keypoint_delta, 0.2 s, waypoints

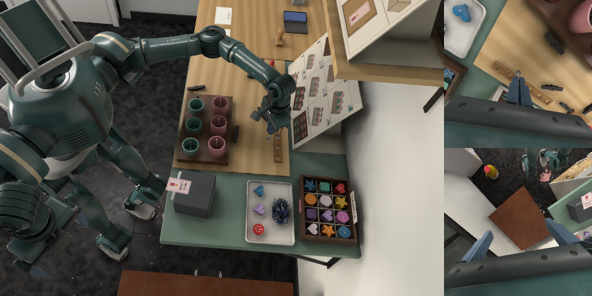R -299 715 208, 0 100 0, 48 0 88, 110. L 201 923 666, 1 100 0, -36 0 93, 1. Base. Camera 1031, 3 84 54, 100 -4 0

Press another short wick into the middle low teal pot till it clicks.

L456476509502500497499500505 B500499500
